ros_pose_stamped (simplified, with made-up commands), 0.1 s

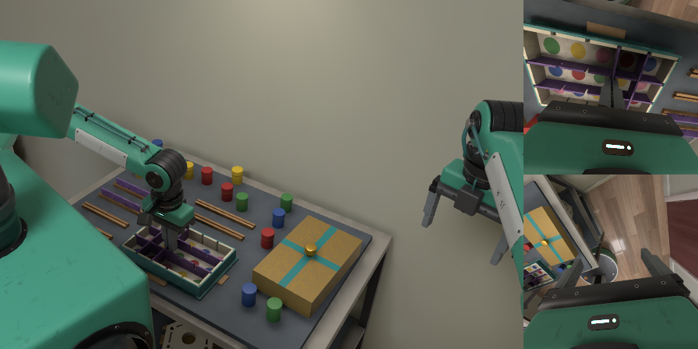R 646 -302 315, 0 0 -100, 0 -100 0, 110. L 453 240 47, 0 0 -100, -23 97 0, 2. Base. Camera -39 -472 858, 61 55 -58, 70 -72 5
right_pose: {position: {x: 0.6463, y: -0.3017, z: 0.3154}, orientation: {x: 1.000, y: 0.000, z: -0.001, w: 0.000}}
right_gripper: {position: 0.1100}
left_pose: {position: {x: 0.4531, y: 0.2399, z: 0.0475}, orientation: {x: 0.115, y: -0.993, z: 0.001, w: 0.000}}
left_gripper: {position: 0.0020}
base: {forward: 0.0000, left: 0.0000, turn_left: 0.000}

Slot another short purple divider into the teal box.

right_pose: {position: {x: 0.6463, y: -0.3015, z: 0.3153}, orientation: {x: 1.000, y: 0.000, z: -0.001, w: 0.001}}
left_pose: {position: {x: 0.4527, y: 0.2404, z: 0.0428}, orientation: {x: 0.115, y: -0.993, z: 0.001, w: 0.000}}
left_gripper: {position: 0.0180}
base: {forward: 0.0001, left: 0.0002, turn_left: 0.000}
